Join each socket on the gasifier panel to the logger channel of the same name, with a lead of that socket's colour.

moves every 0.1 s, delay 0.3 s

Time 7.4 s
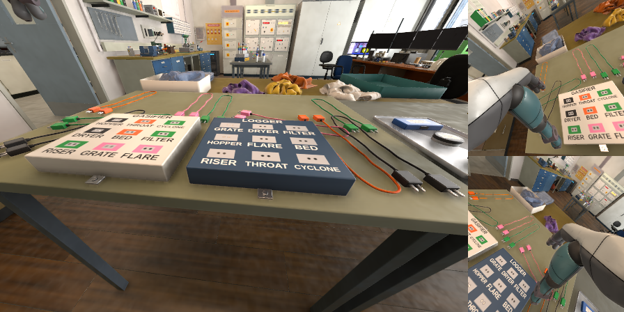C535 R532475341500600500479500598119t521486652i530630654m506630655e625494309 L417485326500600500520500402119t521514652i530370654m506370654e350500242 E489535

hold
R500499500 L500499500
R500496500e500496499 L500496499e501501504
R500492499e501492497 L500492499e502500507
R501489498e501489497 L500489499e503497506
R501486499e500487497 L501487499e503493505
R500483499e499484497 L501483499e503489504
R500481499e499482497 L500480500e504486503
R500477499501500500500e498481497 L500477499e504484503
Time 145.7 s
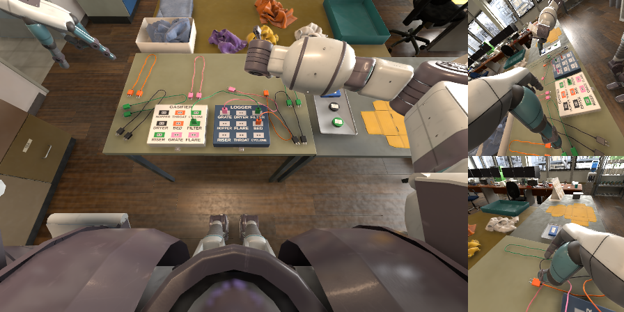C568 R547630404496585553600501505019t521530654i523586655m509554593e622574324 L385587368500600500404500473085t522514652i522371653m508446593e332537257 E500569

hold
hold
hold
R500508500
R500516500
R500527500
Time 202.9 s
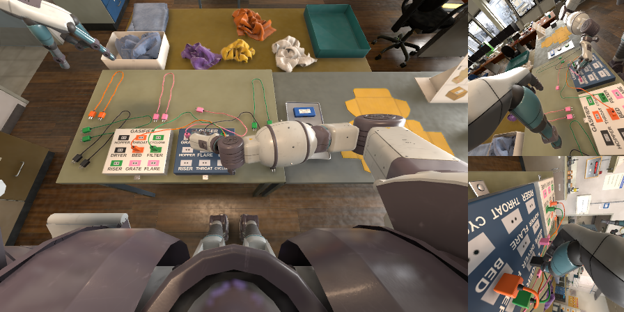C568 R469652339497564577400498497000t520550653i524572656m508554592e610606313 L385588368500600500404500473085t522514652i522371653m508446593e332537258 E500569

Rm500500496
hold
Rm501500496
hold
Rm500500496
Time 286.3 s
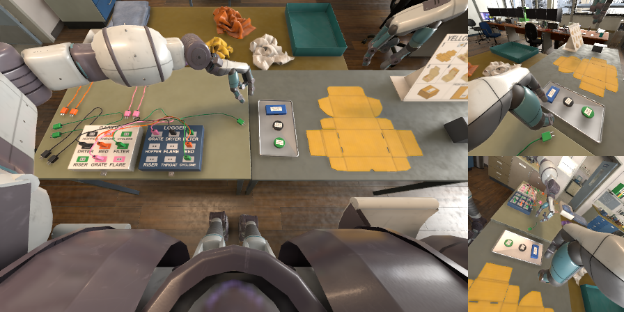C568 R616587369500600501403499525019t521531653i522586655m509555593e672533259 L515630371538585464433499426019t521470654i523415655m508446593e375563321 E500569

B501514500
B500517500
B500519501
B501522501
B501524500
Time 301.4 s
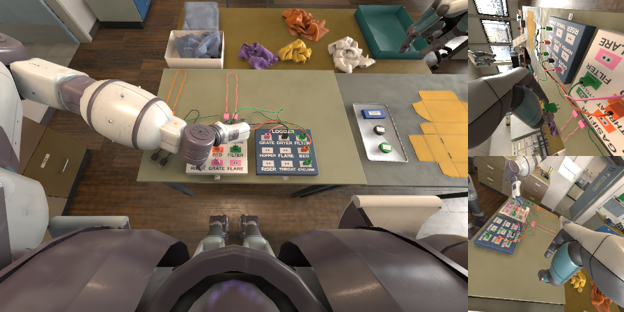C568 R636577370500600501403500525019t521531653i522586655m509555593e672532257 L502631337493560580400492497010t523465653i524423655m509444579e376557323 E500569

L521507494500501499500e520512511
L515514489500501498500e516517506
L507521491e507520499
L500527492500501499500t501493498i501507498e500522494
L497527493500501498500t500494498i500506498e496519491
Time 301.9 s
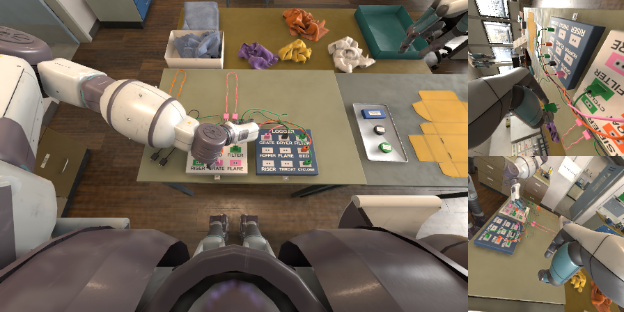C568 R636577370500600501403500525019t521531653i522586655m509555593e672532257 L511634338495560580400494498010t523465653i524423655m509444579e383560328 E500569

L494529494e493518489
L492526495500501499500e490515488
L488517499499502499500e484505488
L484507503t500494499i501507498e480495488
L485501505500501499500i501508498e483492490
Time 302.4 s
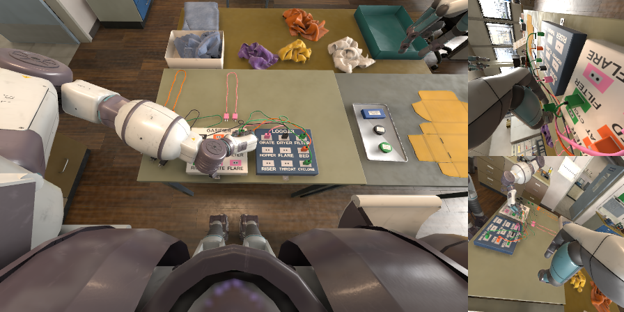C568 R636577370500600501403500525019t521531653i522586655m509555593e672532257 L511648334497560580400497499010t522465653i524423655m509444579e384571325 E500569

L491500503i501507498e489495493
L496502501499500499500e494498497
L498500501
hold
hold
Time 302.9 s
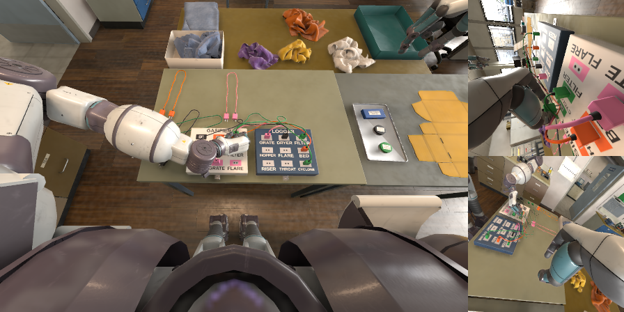C568 R636577370500600501403500525019t521531653i522586655m509555593e673532257 L505651335500561579400498501010t521465653i524424655m509444579e377571319 E500569

hold
L504501493500500498500
L508502488500500497500
L506502489500500497500t501493499i501507498
L503500495t501494499
hold
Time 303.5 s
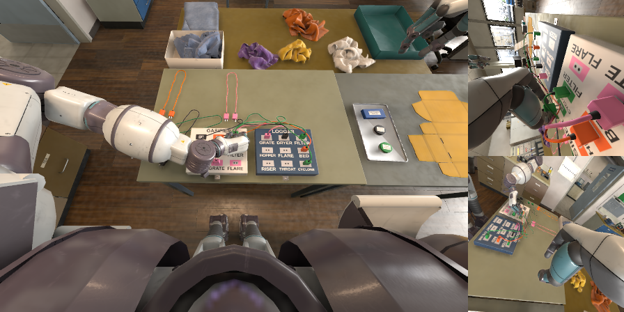C568 R636577370500600501403500525019t521531653i522586655m509555593e672532257 L505652334501561579400500501010t521465653i524424655m509444579e376571319 E500569

hold
hold
L500496501
L500490503
L501482506e500484506
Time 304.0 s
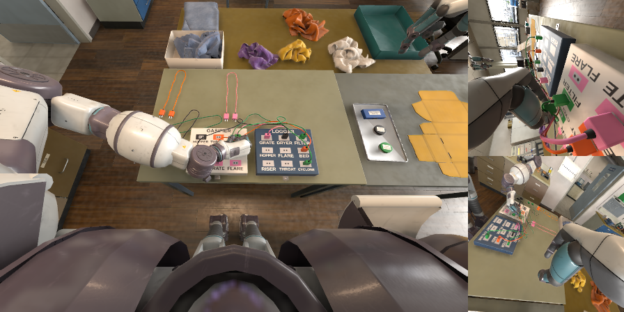C568 R636577370500600501403500525019t521531653i522586655m509555593e672532257 L507652331502561579400503501010t521465653i524424655m509444579e376574318 E500569

L501476509e500479508
L501473511e499477508
L501474510
L501475510
L500478506
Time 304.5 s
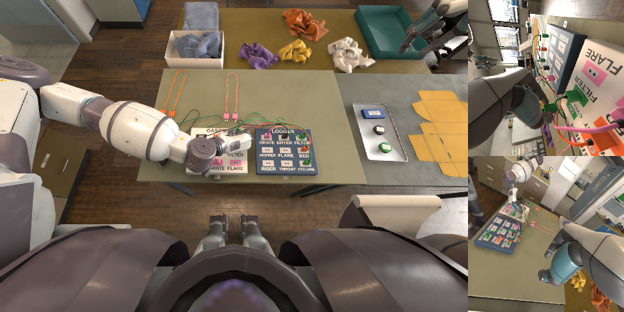C568 R636577370500600501403500525019t521531653i522586655m509555593e672532257 L507643335502561579400503501010t521465653i524424655m509444579e376568320 E500569

L498486498
L496492491
L496496492
L498498496e499497500
hold
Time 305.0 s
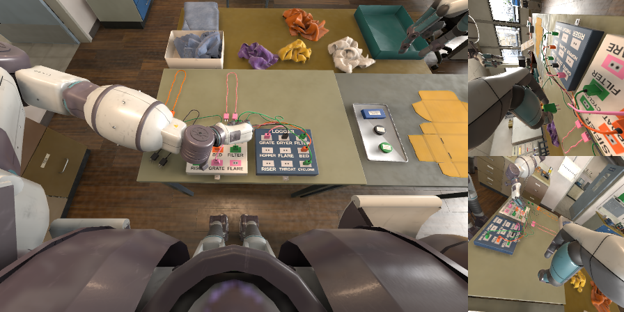C568 R636577370500600501403500525019t521531653i522586655m509555593e672532257 L507633337502561579400502501010t521465653i524424655m509444579e374560321 E500569

L500500500
hold
hold
hold
L500501508
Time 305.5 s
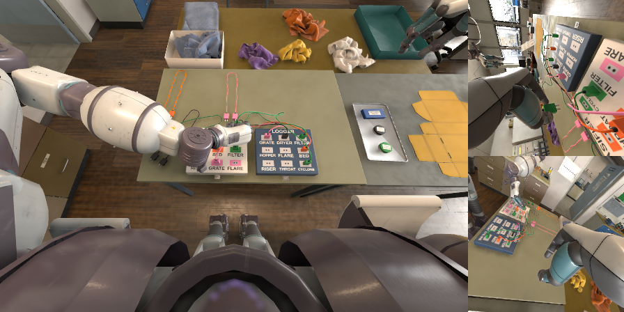C568 R636577370500600501403500525019t521531653i522586655m509555593e672532257 L506632335502561579400502501010t521465653i524424655m509444579e373559321 E500569

L499504517500499500500
L496511518
L493517513499499500500
L494523505e498510496
L497525499500499500500e503516498
L499524496e504519498
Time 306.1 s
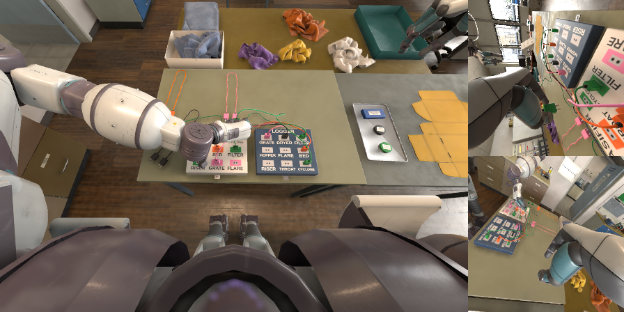C568 R636577370500600501403500525019t521531653i522586655m509555593e672532257 L505634340501561579400502500010t521465653i524424655m509444579e373559320 E500569

L499520495500499500500e503516497
L499514496
L500508498
L500504499
L500502500
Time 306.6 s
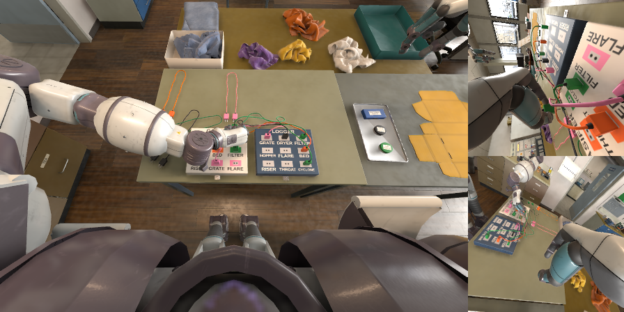C568 R636577369500600501403500525019t521531653i522586655m509555593e672532257 L503646340500562578400502498010t521465653i524424655m509444579e373567318 E500569

hold
hold
hold
hold
hold
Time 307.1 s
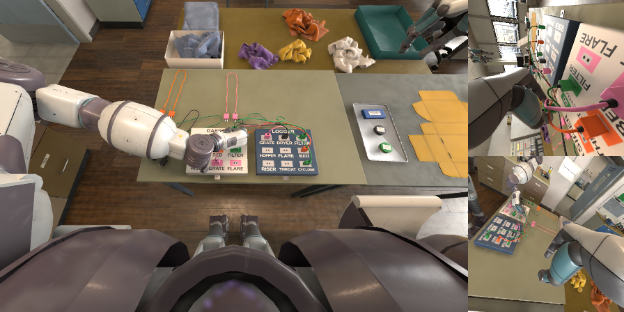C568 R636577370500600501403500525019t521531653i522586655m509555593e672532257 L503649340500562579400502498010t521465653i524424655m509444579e373569317 E500569

L505504499
L511508498
L510507498
L505503499
hold
hold
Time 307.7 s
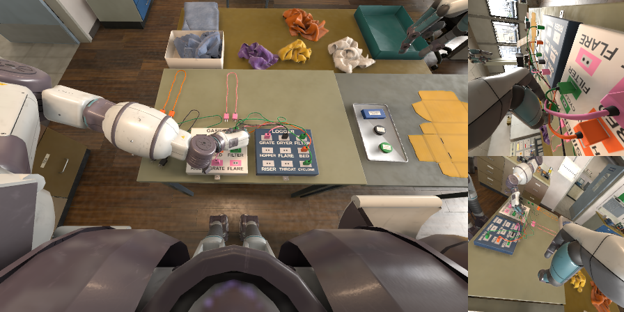C568 R636577370500600501403500525019t521531653i522586655m509555593e673532257 L506651339500562579400502498010t521465653i524424655m509444579e376571319 E500569

hold
hold
hold
L500492500
L499484500e500489503
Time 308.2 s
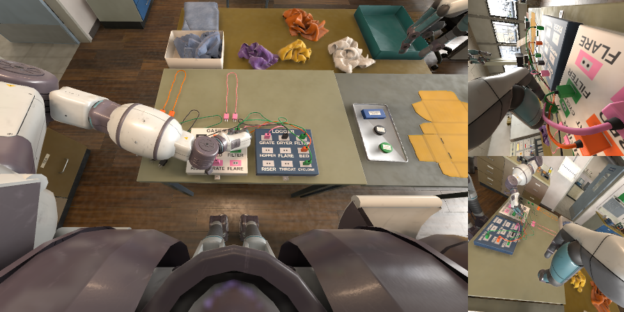C568 R636577370500600501403500525019t521531653i522586655m509555593e673532257 L507651339500562579400502498010t521465653i524424655m509444579e377572319 E500569

L499483500500499500500e500488504
L500488500
L500493500
L500497500
hold
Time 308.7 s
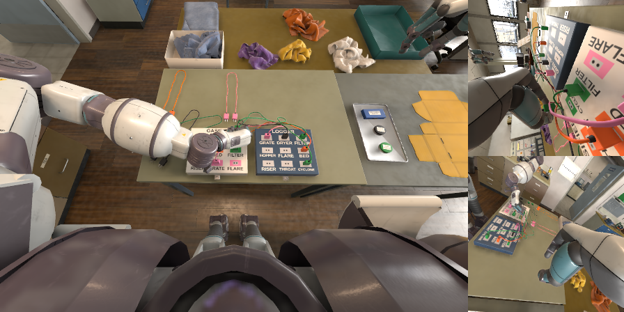C568 R636577370500600501403500525019t521531653i522586655m509555593e672532257 L506646339499562579400502497010t521465653i524424655m509444579e376568320 E500569

hold
hold
L505506499
L510512498
L508515498
L503513499
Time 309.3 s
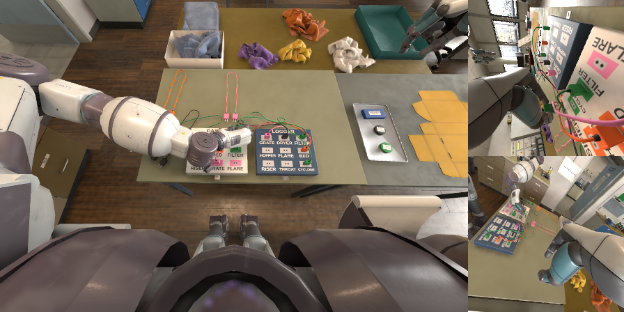C568 R636577370500600501403500525019t521531653i522586655m509555593e672532257 L506644339499562579400502497010t521465653i524424655m509444579e376567320 E500569

L499509499e502503499
L499504500
L500501500
hold
hold
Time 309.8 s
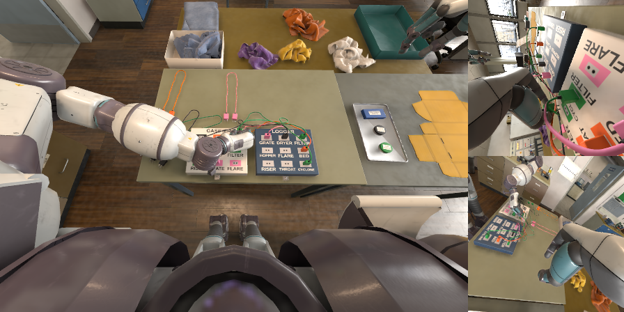C568 R636577370500600501403500525019t521531653i522586655m509555593e672532257 L509651338499562579400502497010t521465653i524424655m509444579e380573321 E500569

hold
hold
L492500494
L486500489
L487500490
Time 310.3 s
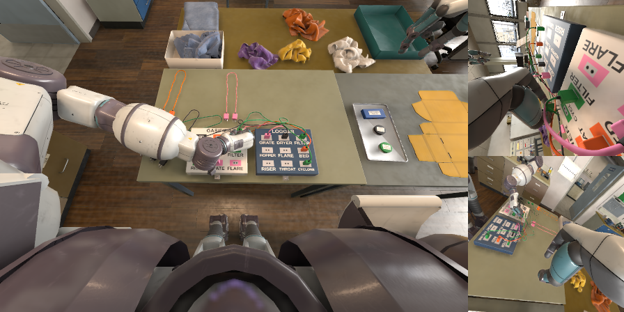C568 R636577370500600501403500525019t521531653i522586655m509555593e672532257 L509651338499562579400502497010t521465653i524424655m509444579e380573321 E500569

L493500495
hold
L500500499
hold
hold
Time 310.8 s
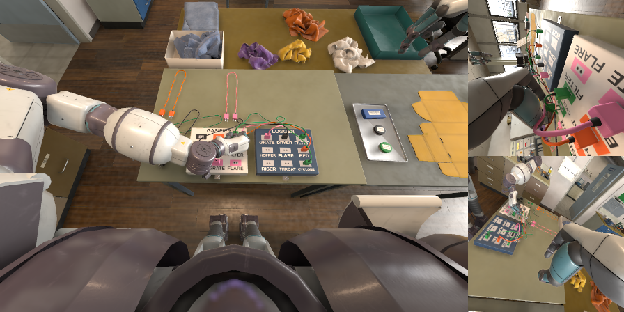C568 R636577370500600501403500525019t521531653i522586655m509555593e673532257 L504651335499562579400502497010t521465653i524424655m509444579e375573317 E500569

hold
hold
L500501501501502500500t501492498i501507498
L500502501501503500500
L500503501
L500504501500501500500
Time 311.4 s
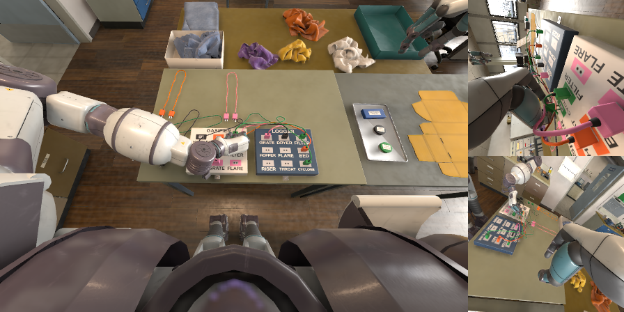C568 R636577370500600501403500525019t521531653i522586655m509555593e672532257 L504651335499562579400502497010t521465653i524424655m509444579e375573317 E500569

L500504500
L500504500
hold
hold
Lt502491498i501510497
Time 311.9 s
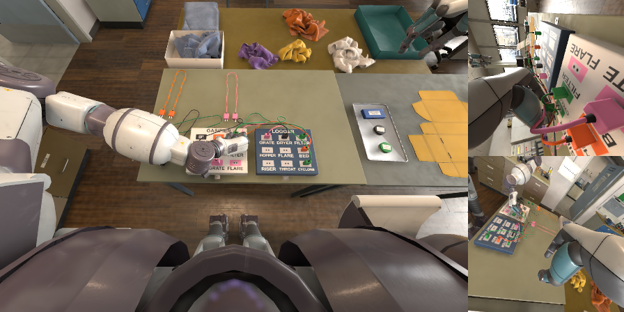C568 R636577370500600501403500525019t521531653i522586655m509555593e672532257 L505653335501561579400502500010t520465653i524424655m509444579e374573317 E500569

Lt502490498i502512497
Lt502488497i502513496
Lt502486497i502515496
L499501500t503483496i503518495
L499503500500500499500e500501500
L499506501500499498500t503483496i503519494e500503499
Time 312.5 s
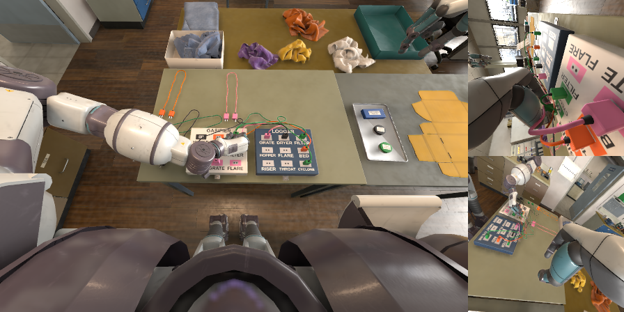C568 R636577370500600501403500525019t521531653i522586655m509555593e672532257 L505653335501561579400502500009t520464653i524424655m509445579e374573317 E500569

L499507502t503483495e499506497
L499507501500499498500e498507495
L498508501500499498500
L498507502500499498500
L499506502500499499500
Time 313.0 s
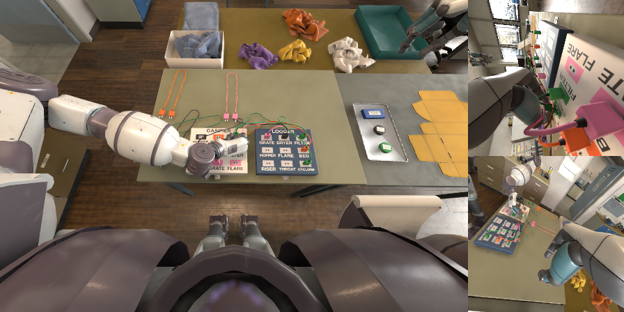C568 R636577370500600501403500525019t521531653i522586655m509555593e672532257 L505655335502561579400504499008t520463653i523424655m509445579e374574316 E500569

L499505502
hold
hold
hold
L499502501t504485496i503517494m500500501
L499501501t503494499i501507497m500502504
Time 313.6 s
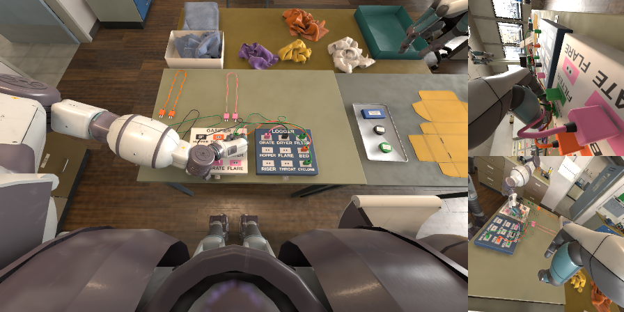C568 R636577370500600501403500525019t521531653i522586655m509555593e672532257 L505656335502561579400507498008t519463652i523424655m509445579e374577314 E500569

L499500501t503503500i500495499m500500507
L500498501t502507501i499492500m500501508
L500491504501500500500t502508501i499492500
L500481508t501507501m500500503e498485504
L500468509m500500503e496475507
L501457507t501503500i500501500e495470508
L500456504t500499500i500501500m500500503e495471507
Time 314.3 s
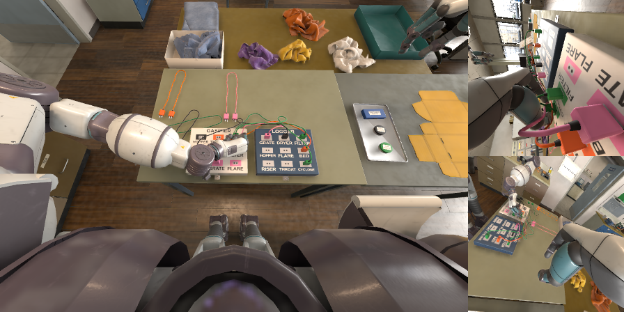C568 R636577370500600501403500525019t521531653i522586655m509555593e672532257 L504655336502561579400506498016t521468653i523416655m509446588e373576314 E500569

L500461502m500499503e496474505
L500473500e498482503
L501484500t500499500
L500493500
L500496501
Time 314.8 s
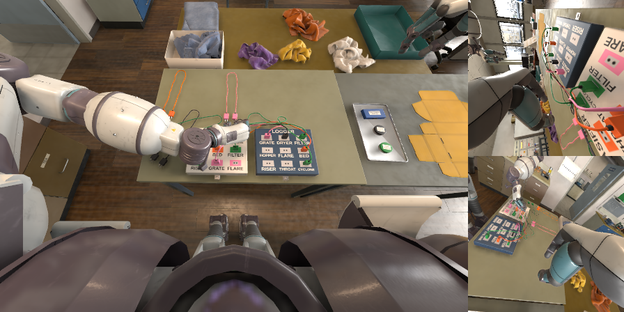C568 R636577370500600501403500525019t521531653i522586655m509555593e672532257 L504634339502561580400506498020t522471653i523414655m509446592e371562318 E500569

hold
hold
L500501500
hold
hold
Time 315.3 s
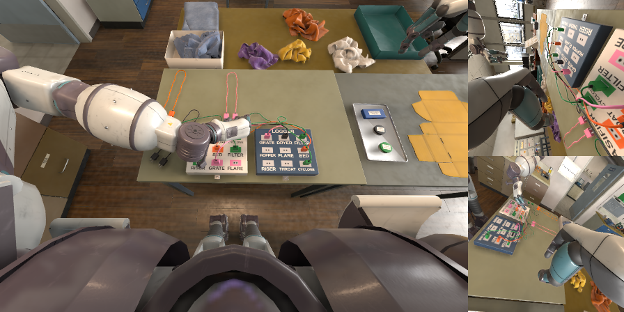C568 R636577370500600501403500525019t521531653i522586655m509555593e672532257 L504630339502560580400506498020t522470653i523414655m509445593e371559318 E500569

hold
L500501515
L500501528e500489503
L500501523
L500501511
L500500503
hold
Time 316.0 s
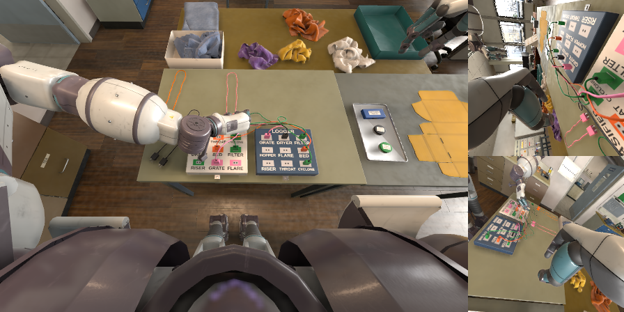C568 R636577370500600501403500525019t521531653i522586655m509555593e672532257 L504630347502560580400506498020t522470653i523414655m509445593e371557319 E500569

hold
hold
hold
hold
B500503500
B500508500
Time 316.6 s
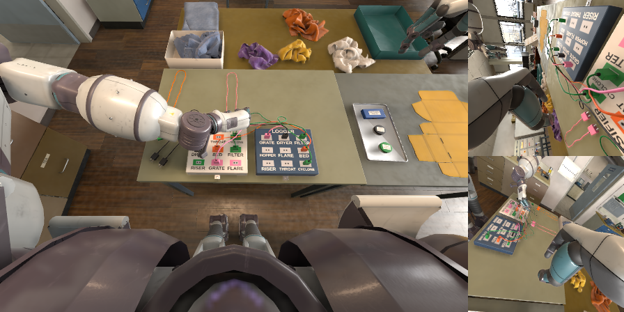C568 R636577370500600501403500525019t521531653i522586655m509555593e672532257 L504630348502560580400506498020t522470653i523414655m509445593e371556319 E500569

B500514499
B500519499
B500524499
B500528498
B501531498
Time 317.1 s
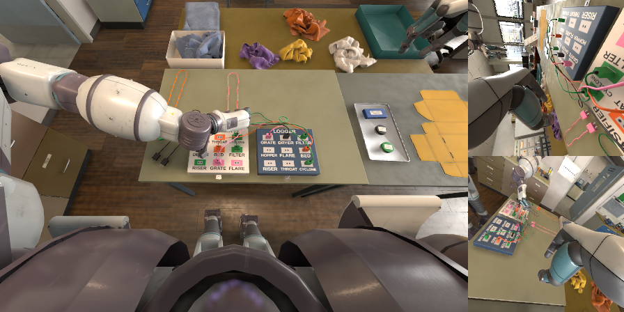C568 R636578370499600501403499525019t521531653i522586655m509555593e671532257 L504630348502560580400506498020t522470653i523414655m509445593e370556319 E500569

B501533498
B500535498
B500536498
B501536498
B501535498
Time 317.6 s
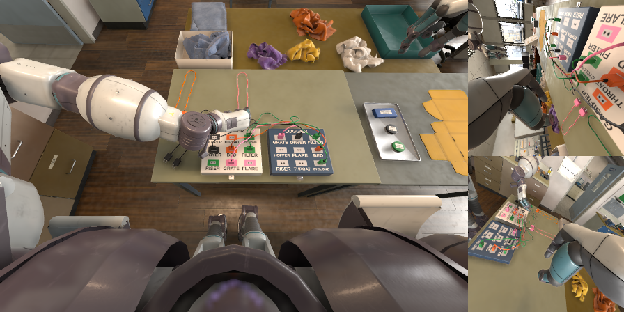C568 R636577370500600501403499525019t521531653i522586655m509555593e670532257 L504630348502560580400506498020t522470653i523414655m509445593e369556319 E500569

B500533498
B500529498
B500526498
B500522499
B500517499
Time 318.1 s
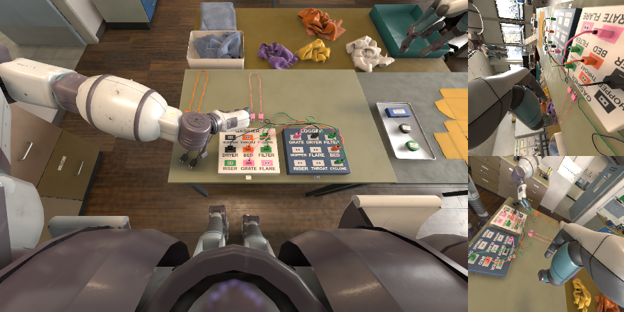C568 R636577370500600501403500525019t521531653i522586655m509555593e673532257 L505630348502560580400506498020t522470653i523414655m509445593e371556319 E500569

B500512499
B500506500
hold
hold
hold
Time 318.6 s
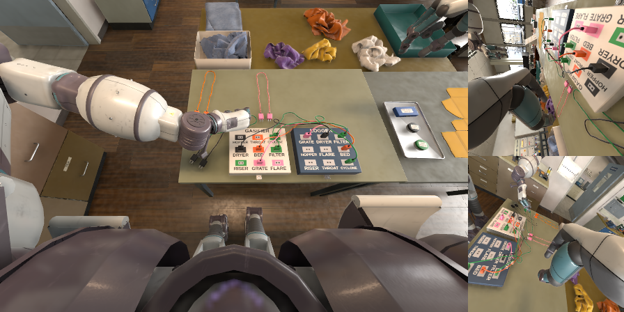C568 R636577370500600501403500525019t521531653i522586655m509555593e673532257 L505630348502560580400507498020t522470653i523414655m509445593e371556319 E500569

hold
hold
hold
hold
hold
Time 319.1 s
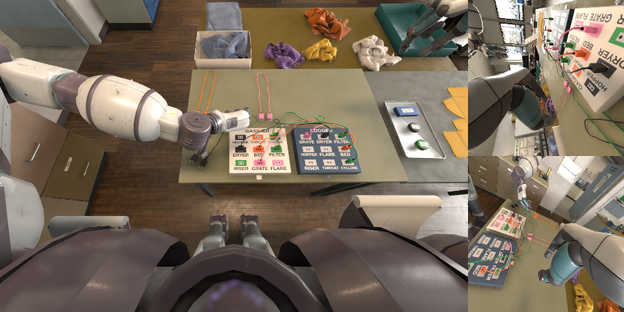C568 R636577370500600501403499525019t521531653i522586655m509555593e672532257 L504630348502560580400506498020t522470653i523414655m509445593e370556319 E500569

hold
hold
L499501502500500501500
L499503506500499502500
L499505510500499503500e504501503
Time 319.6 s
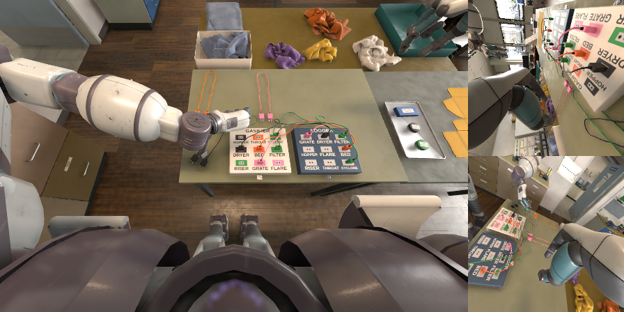C568 R636577370500600501403500525019t521531653i522586655m509555593e672532257 L504630348502560580400506498020t522470653i523414655m509445593e371556319 E500569

L499507513499498505500e504502504
L498509516499498506500e507501505
L497510520499498507500e509500507
L496511523498497508500e510500508
L496512525497496509500e512501509
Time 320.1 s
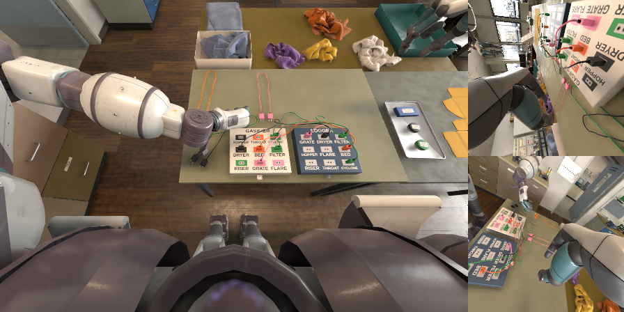C568 R636577370500600501403500525019t521531653i522586655m509555593e672532257 L504632352498561579400501496020t522470653i523414655m509445593e372556320 E500569

L497511527496497510500e514500510
L497512527495497511500e515500511
L498510528495497511500e517501512
L498508528494497511500e518500512
L499508527492497511500e519500512
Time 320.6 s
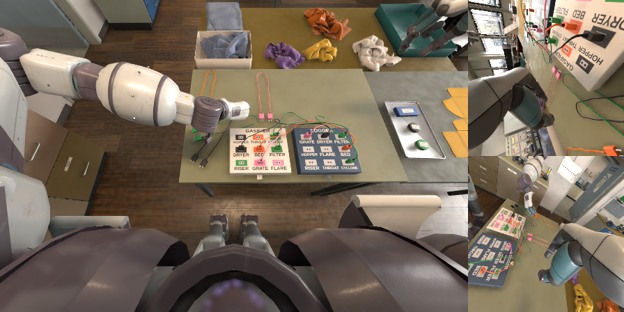C568 R636577370500600501403500525019t521531653i522586655m509555593e672532257 L501639365484563576401485491020t522470653i523414655m509445593e378556325 E500569

L502506526491498510500e520501512
L505505524490499509500e521501512
L506504522489499509500e522501513
L509501520487499507500e523500512
L513499517486499505500e524501512
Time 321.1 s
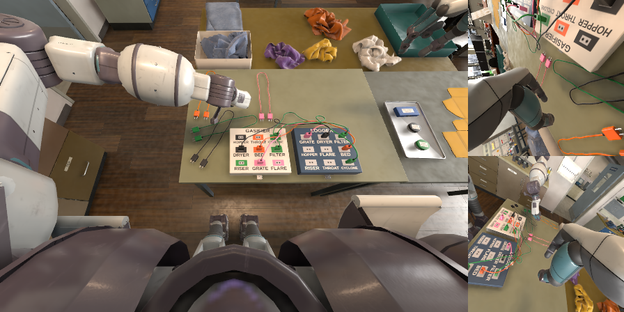C568 R636577370500600501403500525019t521531653i522586655m509555593e672532257 L500644379467567567407464490020t522470653i523414655m509445593e388556332 E500569

L515498515485499503500e525502511
L518499512483498501500e526505511
L521498511482497499500e528506510
L524499508481495498500e530509509
L527499506481493496500
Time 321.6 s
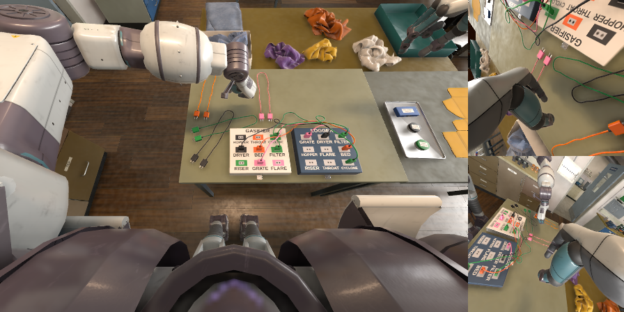C568 R636577370500600501403500525019t521531653i522586655m509555593e672532257 L505645389458577549412452500020t522470653i523414655m509445593e400557338 E500569

L529499503480492494500
L530497501479492493500
L531495499479492492500
L531494498480492491500e529512503
L530491498481493491500e527509502
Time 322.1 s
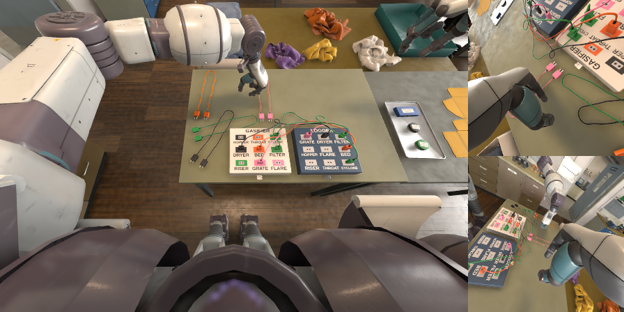C568 R636577370500600501403500525019t521531653i522586655m509555593e672532257 L517645391459589518410457507020t522470653i523414655m509445593e417562343 E500569

L528489497482494491500e525510501
L526490497484495490500e522511500
L524490498486496491500e520509500
L521489499487496491500e519508500
L518490499489497492500e516507499
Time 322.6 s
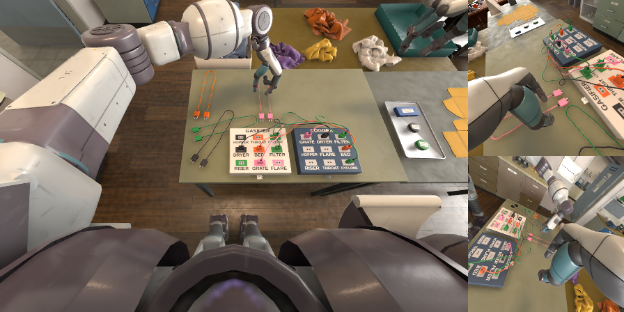C568 R636577370500600501403500525019t521531653i522586655m509555593e672532257 L536640389476594474403477507020t522470653i523414655m509445593e433569345 E500569

L515491499491497493500e513506499
L512492499492498494500e510505499
L509495499494498496500e508504499
L505497500497499498500
L502498501499500499500
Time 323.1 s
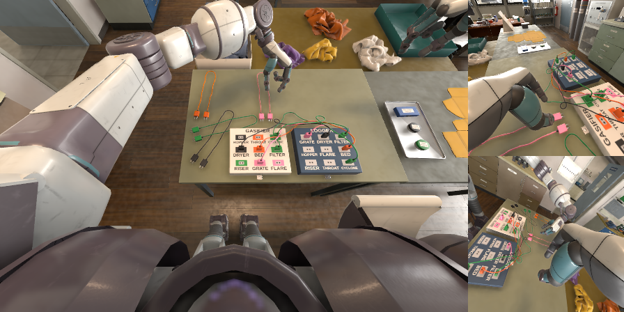C568 R636577370500600501403500525019t521531653i522586655m509555593e672532257 L548634387492588452400494504020t522470653i523414655m509445593e442573344 E500569

hold
hold
L500499500
hold
L500505500
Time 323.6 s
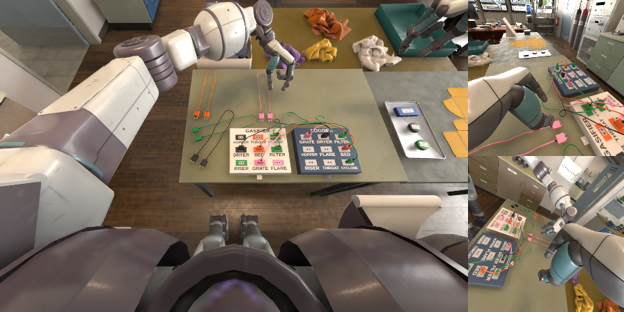C568 R636577370500600501403500525019t521531653i522586655m509555593e672532257 L550633387497585447400498503020t522470653i523414655m509445593e445574344 E500569

L500515500
L500529500
L500543500500499500500e511519493
L500549500e514520492
L500546500e515519492
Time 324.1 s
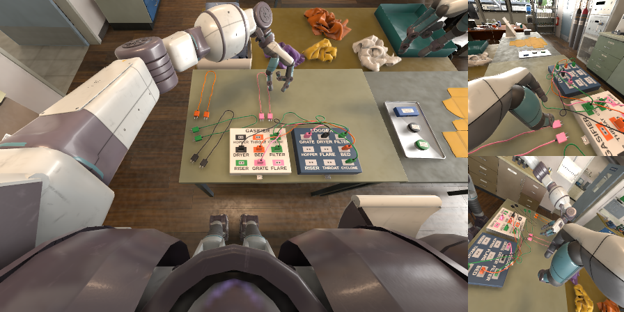C568 R636577370500600501403500525019t521531653i522586655m509555593e672532257 L551635387497585447400498503020t522470653i523414655m509445593e446575344 E500569

L501535499e514514494
L500523499
L500511501
L499506500
hold
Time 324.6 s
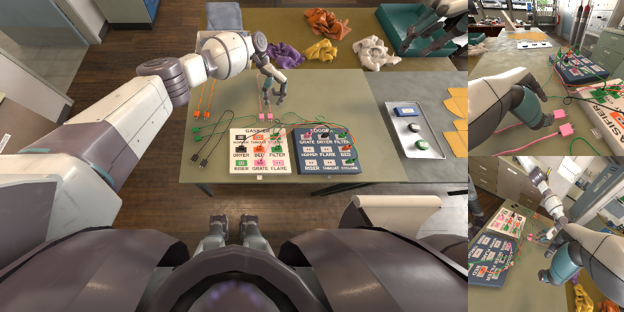C568 R636577370500600501403500525019t521531653i522586655m509555593e672532257 L551658386497584447400498502020t522470653i523414655m509445593e453585340 E500569

L500501500
hold
hold
hold
L500502494497501500500
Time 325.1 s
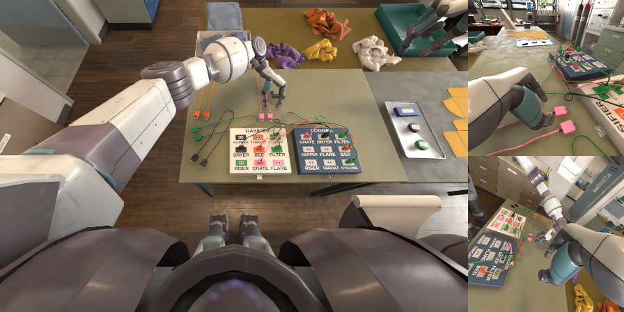C568 R636577370500600501403500525019t521531653i522586655m509555593e672532257 L551661387497585447400498502020t522470653i523414655m509445593e455586339 E500569

L500506489495502500500
L501512484493502500500
L501515484493502500500
L501514489494502500500
L500510495495502500500
L500505499497501501500
